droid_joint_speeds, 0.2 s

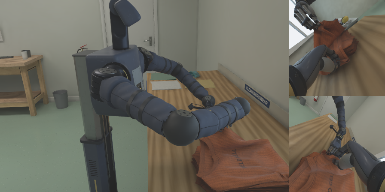R joints 79 35 -91 94 126 -49 -62, 474 4 999, -6 27 -96, -19 94 27, 0, tips 16 37 124, 21 52 125, 4 52 125, -12 47 122, -28 49 109. L joints 52 59 -86 100 127 -28 -78, 449 141 854, 8 -33 -94, -23 91 -34, 0, tips 16 -44 122, 21 -58 125, 4 -55 124, -12 -53 122, -27 -54 110. Torso joints 750. Base. Camera 405 -955 1490, -25 91 -34, 97 25 -4

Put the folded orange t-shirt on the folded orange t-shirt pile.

[0.00, 0.00, 0.00, 0.00, 0.00, 0.00, 0.00, 1.00, 0.000, 0.000, 0.000, 0.000, 0.000, 0.000, 0.000, 0.000, 0.000, 0.000, 0.000, 0.000, 0.000, 0.000, 0.000, -0.09, 0.09, 0.23, 0.14, 0.17, -0.04, -0.12, 1.00, 0.000, 0.000, 0.000, 0.000, 0.000, 0.000, 0.000, 0.000, 0.000, 0.000, 0.000, 0.000, 0.000, 0.000, 0.000, 0.000, 0.000, 0.000, 0.00]
